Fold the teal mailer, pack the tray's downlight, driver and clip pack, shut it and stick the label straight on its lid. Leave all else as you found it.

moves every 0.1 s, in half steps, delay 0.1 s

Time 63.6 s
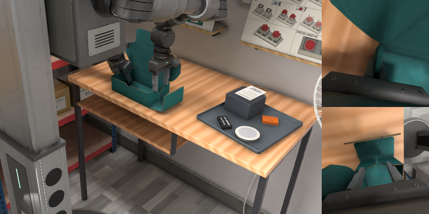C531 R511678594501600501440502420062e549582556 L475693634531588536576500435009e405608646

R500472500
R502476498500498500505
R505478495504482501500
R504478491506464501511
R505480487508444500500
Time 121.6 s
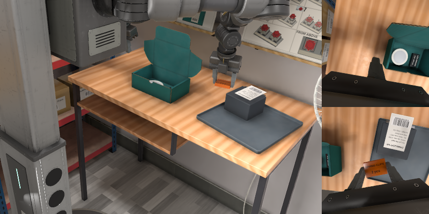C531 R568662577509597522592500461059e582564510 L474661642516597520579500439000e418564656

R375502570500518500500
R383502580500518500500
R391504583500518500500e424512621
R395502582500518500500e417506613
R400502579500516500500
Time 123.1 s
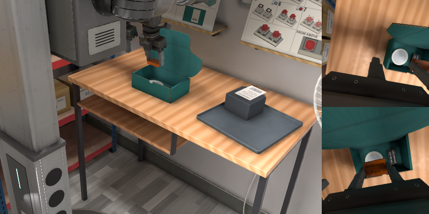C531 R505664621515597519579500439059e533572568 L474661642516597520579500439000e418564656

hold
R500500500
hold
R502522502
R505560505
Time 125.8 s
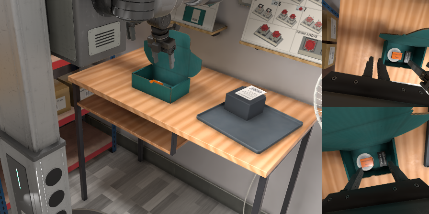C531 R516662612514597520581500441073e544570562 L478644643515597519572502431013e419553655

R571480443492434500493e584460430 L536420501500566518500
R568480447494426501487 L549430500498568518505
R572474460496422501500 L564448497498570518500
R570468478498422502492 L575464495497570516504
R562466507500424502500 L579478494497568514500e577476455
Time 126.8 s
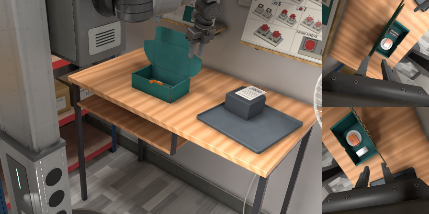C531 R545648608488597519581499559035e567553540 L507624642503600503462504408035e446534637

R514484519508456500500 L523506497495542505500
R508492510504474499500 L513506499498524502500
R501496504502488500500
R500498502500496500500 L498500502500502500500
hold
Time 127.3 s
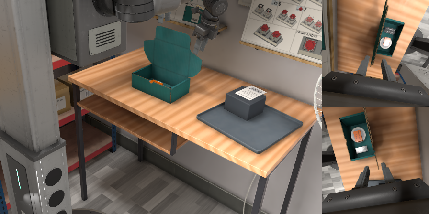C531 R548645612482596519561495579035e566551541 L512625642500600500439500421035e453535631

hold
hold
L500524498
L498550500
L496566499
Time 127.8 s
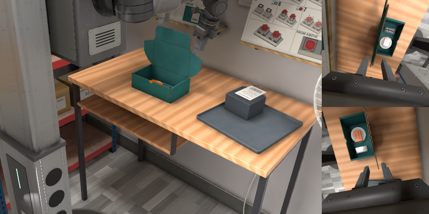C531 R548645612482596519561495579035e566551542 L512628642500600500439500421035e453536631

L496564499
L498556498
L498544498500500500465
L498528498
L500516500500502498500
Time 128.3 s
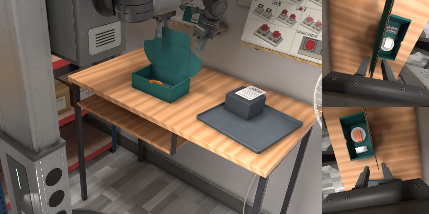C531 R548645612482596519561495579035e566551542 L511642641500600500439499420028e455546632

L500508500
L498508500502500498500
L495510497512500492500
L493512492524500483500
L491512492531500478500
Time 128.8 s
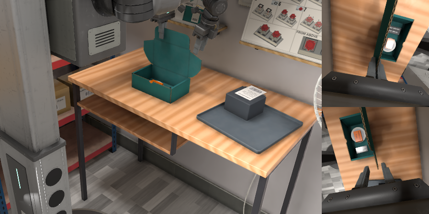C531 R548645611482596519561495579035e566551542 L511643641504600505439507421002e453546634

L493514492532500476500
L495514495532500476500
L496514497532500476500
L498514500532500476500
L498514500532500476500
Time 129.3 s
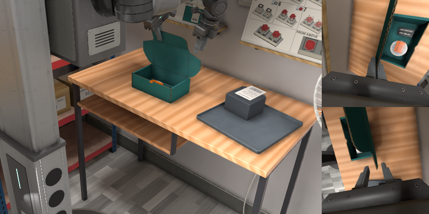C531 R548645611482596519561495579035e566551542 L509643639525591532444541428002e447544638

L498516500532500476500
L498516500532500476500e523534486
L498516500532500476500e525552487
L498516502532500476500e533558480
L498516502531500478500
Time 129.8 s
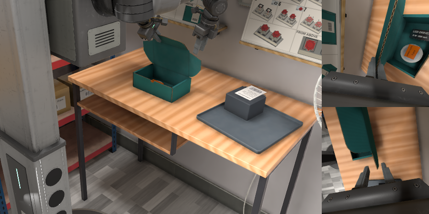C531 R548645611482596519561495579035e566551542 L509644638543571556457571444002e452549636

L498518502531500478500e554556448
L498518500529500478500e565554426
L500518500524500483520e581528396
Re500496500 L501514504502500500500e534478454
L504502509478498518529e464440544
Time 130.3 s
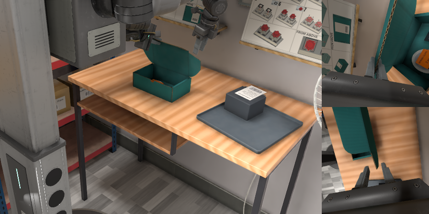C531 R548645611482596519561495579035e566551541 L508646637555546570472589464013e467561620

L498480508466498526500e424424590
L493468496464502525500e424434580
L486450481468504524500e438432554
L477440473471502521500
L456446495465504519500
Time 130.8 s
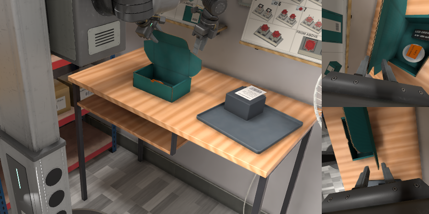C531 R548645612482597519561495579035e565550542 L507639637543572555456570443035e455546632

L438458532456506517500
L429480567450506516500
L433502584448508514500
L455530578448508516500
L481548559450508516500
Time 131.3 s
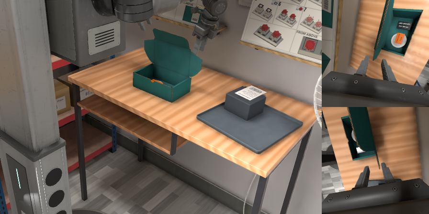C531 R548645612482597519561495579035e566550542 L492633648533592521445537425035e424537651

L504552531454506515500
L514546513460504514500
L512532502471504510500
L504520501483502505500
hold
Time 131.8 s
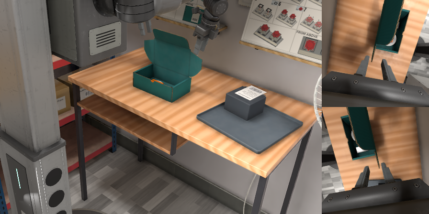C531 R549645612482596519561495579035e566550542 L493644655522597487439503421035e422548654

L498502500498500502500
hold
hold
L502500498
R499514504 L502514502
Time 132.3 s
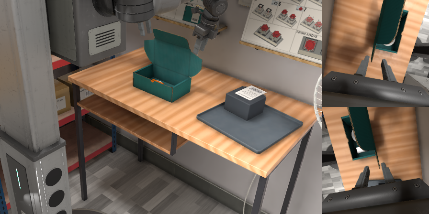C531 R548645612482596519561495579035e565550542 L493645655521597485439501421035e423549653

R502538509 L501538506502500498500
R504556511 L502556509
R506558511 L504558511502500498500
R504544509500500502465 L505544507502500498465
R503524505 L502524502
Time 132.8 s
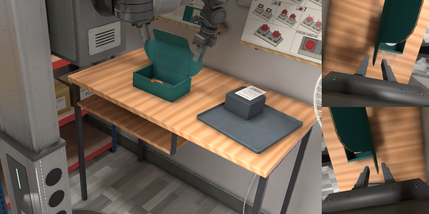C531 R549655614482597519561496579035e564557545 L494655657522597486439503421035e425556653

R500508500500504500500 L498508498502496498500
R495502495500512498500 L497504495500488498500
R489502492500530500500 L494504489500470498500
R486504487502552502500 L491502484498446498500
R481504486502570502500 L491504476498428498500e471508512
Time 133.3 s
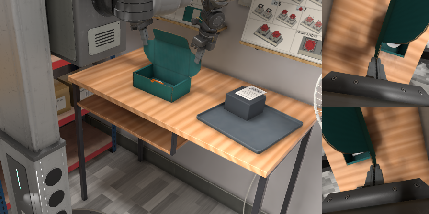C531 R548657613484596522571496570002e564560544 L493657655525596491451504413002e423559654

R475504484502578502500 L491504474496422497500
R472504488501578504500 L496504471496422497500
R471504492501578504500 L500502471496420499500
R472504498501578504500 L504502472496422499500
R471504500501578504500e478512528 L508502473496422499500
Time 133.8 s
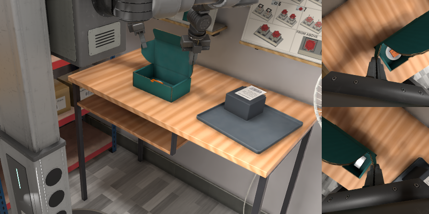C531 R542657610500596529599497511002e567565540 L492657649528596508516503401002e419562655

R471504504501578504500 L510502473496422497500
R470504508502578502500 L514502474496422497500
R472504506504572503500 L513504476499428496500
R474508505508560500500 L511506478504438493500
R476512497513544495500 L503512478509454488500
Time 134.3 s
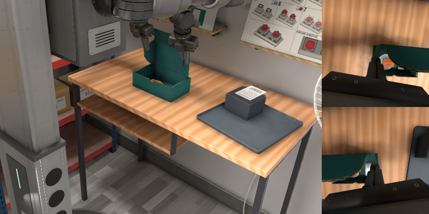C531 R535658611517595527585499448002e560568549 L495658642521595523573501431002e429566651

R478518489518530492500 L497518477513470484500
R479524483523514488500 L489524475518486481500e515526489
R482530478524502485500 L483530476522498482500e512528490
R483536476524496483500 L480534477524504483500
R485540476522496482500 L482538480524506485500
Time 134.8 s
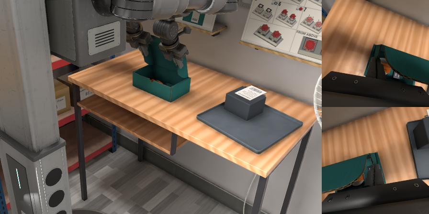C531 R530662608534584542575503434002e555574552 L493662637531584543583497445002e435572647

R488542479522496482500 L485540483524504485500
R491542484518494481500 L488538487523504486500
R495536487513494486500 L492532490518504492500
R498526491508496493500 L495522495511504496500
R499518496502498498500e496508501 L498514498
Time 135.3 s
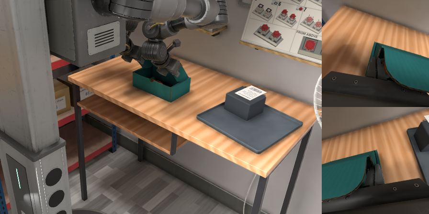C531 R528669604545568558578502437002e550586553 L490669633544569558581497441002e439584642

L500508500500502502500
hold
L502504500
hold
L502504500497500504510
hold
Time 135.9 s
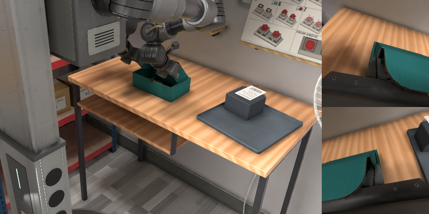C531 R528669604546567559578502437002e548588554 L490670633545567559580498441002e440586641

hold
hold
L500500500
L493492494495502505500
L486486487492504509500
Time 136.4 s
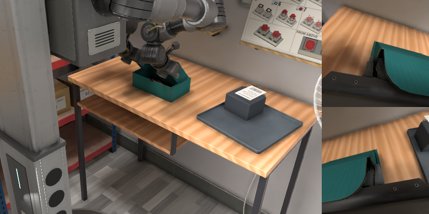C531 R528670604545567559578502437002e548588554 L490670633544568558580498441012e440586641

L478478477485504511500e507458508
L471476473481502514500e513440507
L454482496476500519500e473432531
L442490523471496522500e425442556
L454474533463478511500e416440552
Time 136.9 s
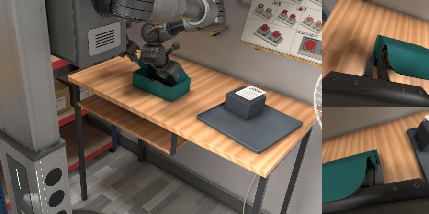C531 R528670604545567559578502438002e548588554 L481665629536581546580499440012e439576644

L476450526457454499500e439430538
L492432517458440495500e461426522
L502428511460436498518e470430514
L513432499461434500500
L525436487463432502540
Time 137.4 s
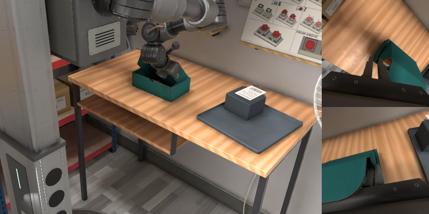C531 R527670604545567559578503438002e549588554 L477651634521594526597484481021e424559653

L538448473466432505500e539446480
L548458465470432508536e553454472
L556472459471430510500e562474466
L556488455473430513535e565482461
L554500456474430515500e571494455
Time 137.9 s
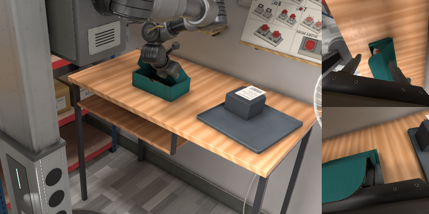C531 R528670604545567559578502438002e549588554 L488641626505600507590492544086e433548649

L552512458478434518517e563518462
L545524462485450515500
L538536467490468510500
L523544480
L512548492
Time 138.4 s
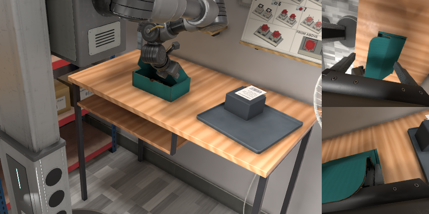C531 R528670604545567559578502438002e549588554 L499646617494599492562510578110e448552639

L502548498500500500500
R500506498496500501510 L500544500
L500538498
R501504496 L499534496
R494496491493502505500 L498522498
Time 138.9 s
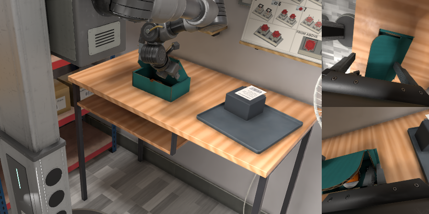C531 R527671604545568558578502438012e549588554 L499656616493599492561511578110e451561637

R483484482488502508500e493480515
R473476472485500511500e489460522
R477472464481500512500e497440524 L496502497500500500500
R506482452476500517500e534428493
R541492449470500524503e578422451
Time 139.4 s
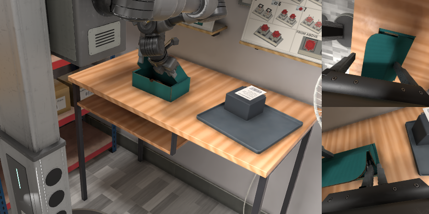C531 R523666598539578550578501437012e548582557 L499658616494600492562510578110e451563637

R573498474475496534500e615436399 L500500498497500504500
R588494510481492543500e619456372 L499502494495500505500
R585500553486490548500e583482395 L497504493492500507500
R572510585487490550497e535504448 L495504493491500506500
R553520597488490549500e495518503 L495504497493500505500
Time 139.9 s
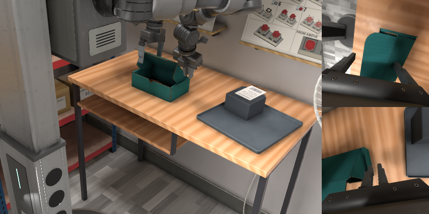C531 R541666599509594534578515440015e569568537 L499659615491599489561514578110e451563637

R542520594489490543500e471522539
R530522590490492537500e447528567
R504530589491494531500e419542583
R478534587493496525500e394550598
R448538581497496516500e383556590
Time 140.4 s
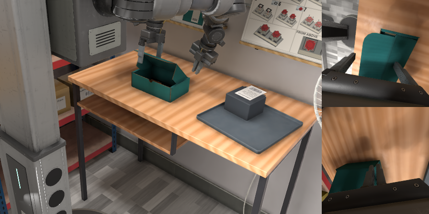C531 R547672622475594524574535442008e560575547 L498659615490599487561517578110e452564636

R433538576499498506492e378552575
R430538561e388550556
R433538549e393552543
R442532533e415546525
R454524523e436536515
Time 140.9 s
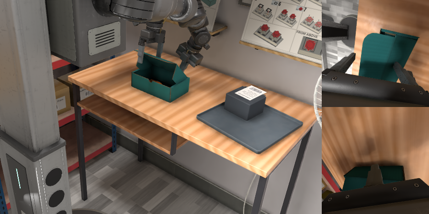C531 R532682637470593522573537443000e531588565 L498659615490599487561517578110e452564636

R473516513e462522506
R484510509e479512504
R493504503e492506500
Re498502500
hold
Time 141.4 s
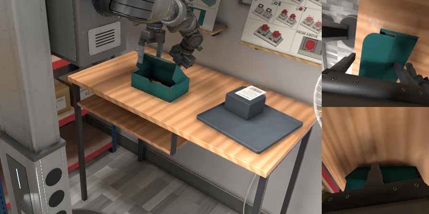C531 R526685640470593523573537443000e521594567 L498659615490599487561517578110e452564636

R500500500
hold
hold
R495502495 L502494502488500510495
R488500491e523486497 L501488504478500518491
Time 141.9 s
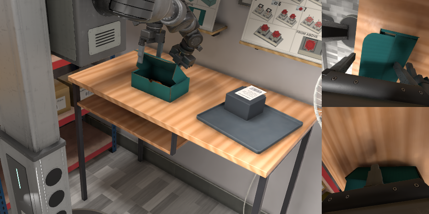C531 R526685640470593523573537443000e521594567 L498659615489598486561517577110e452564636

R486500489e526486495 L503486505473498523500e544496456
R490498490e526488495 L505486503473498521483e550494445
R493498492500500500500e515494495 L509490506481498514500e543498452
Re507498497 L509500508491500506491
L506508509500500502500
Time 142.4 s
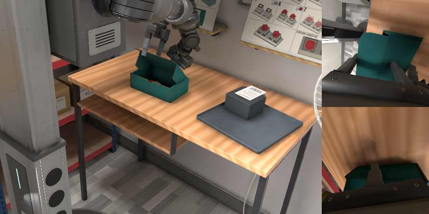C531 R523685638471593523573537443000e526591566 L500655616475591467555541572088e461563627

L502514509504500499500
L501520506514500491500
L501526506524500481500
L503528507532500474500
R496504501 L504528509534498474507
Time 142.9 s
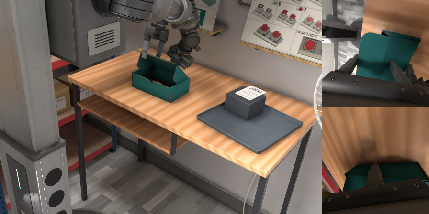C531 R524684638471593523573537443000e526591566 L500657617483596478559528576087e458562630

L506530509532500474500
L510532512532500474500
L511536515530500476506
L513538517525498479500
L514538519520498484500
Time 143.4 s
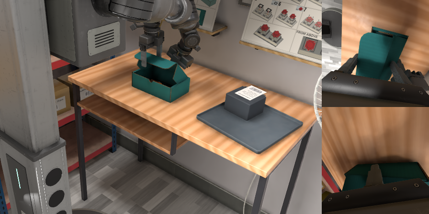C531 R524684638471593523573537443000e526591566 L501663618505600506561492579088e451563637

L514538519515500487490
L516538520512500490500
L513540517508500493490
L514534519508498493490e506520493
L513532517505498495490
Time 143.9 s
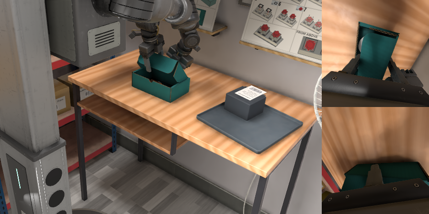C531 R523685638471593523573537443000e526591566 L505668624518595524558470575076e451567636

L505524507498500502500
L495516493488500508500
L489516485481500512500
L485520483481500512504
L484526480
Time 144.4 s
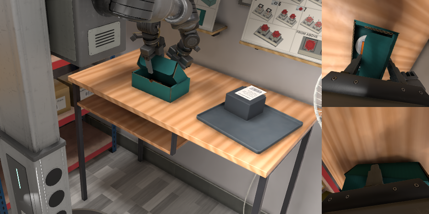C531 R523685638470593523573537443000e526591566 L506671625517596523559472576070e452568636

L487528483491498506500
L490522490
hold
L496508497495500503500
hold
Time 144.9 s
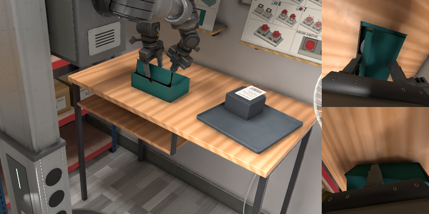C531 R523685638470593523573537443000e526591566 L504674622514597519559476577076e452571635

hold
hold
hold
L496508497491500506500
L495510495483500511508
L492512490478500516500
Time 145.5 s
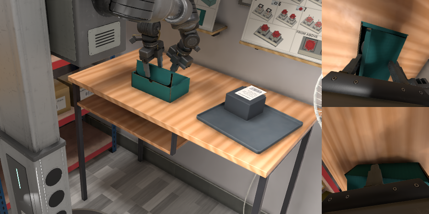C531 R523685638470593523573537443000e526591566 L504674622512598516560480578076e452571635

R504496501500500500510 L490516488478500518514
R527474499500500500507 L492516490478498518500
R550446494498506500507 L494514491478498516500
R564430479486534497500 L495494493485500511500
R561424462475566495505 L498476498495500503480
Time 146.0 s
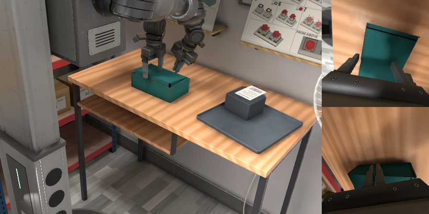C531 R530678637472593523571536439004e531587565 L502677620499600499561501579090e453573634

R562424450469586490500 L510474512510500492500
R564430446472594488504 L517488524517500485500e494482507
R577448445476598487500 L516508520515500489500
R589468445479600483503 L508524512
R595486448485600483500 L504530501
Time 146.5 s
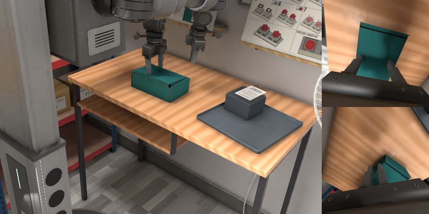C531 R547661625496599514508515401017e548574558 L505674623505600507561492579070e453570635

R596494451490600480503 L502530500
R592498452495600476500 L500524500
R587496453499598473504e503500496 L500518500
R583498456506598473500e502492500
R582498462510598469503e495490503 L500510500
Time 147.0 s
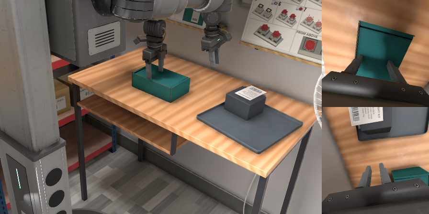C531 R570659612522598502432517429024e552574555 L505678623505600506561492579070e454574633

R574500467517596467500e492502509 L500498502
R565498471521594466503 L498480502501500496508
R555496473526592463500 L492448509494500489500
R542496474528584463500 L482422517485500483515
R521496486520554473500 L460422537480500479500
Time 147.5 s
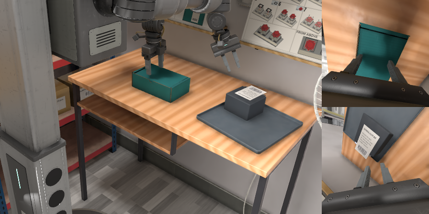C531 R588659604546588490412547504030e550575556 L504672624509600504561492579080e451571637

R507498495 L441436555478500477507e375458582
L434454564478500477500e362474573
L436464560478502479508
L445470550479502481500
L459476538481500482500
